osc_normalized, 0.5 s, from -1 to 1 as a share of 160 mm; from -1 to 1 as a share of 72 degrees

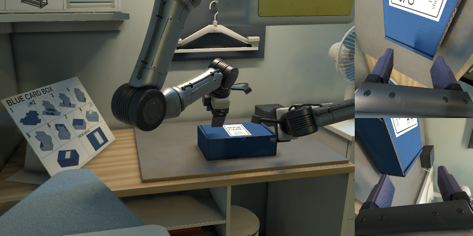R 113 -78 141, 92 -16 -36, 36 -6 93, 79. L 208 95 170, 46 -8 -88, -87 15 -47, 68. Base. Camera -768 541 479, 91 -29 -28, -31 -95 -2

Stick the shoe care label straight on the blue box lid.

[-0.033, -0.163, 0.085, 0.011, 0.078, -0.003, -0.99, -0.014, 0.204, 0.049, -0.011, -0.044, -0.003, -1.00, 0.000, 0.000, 0.000]
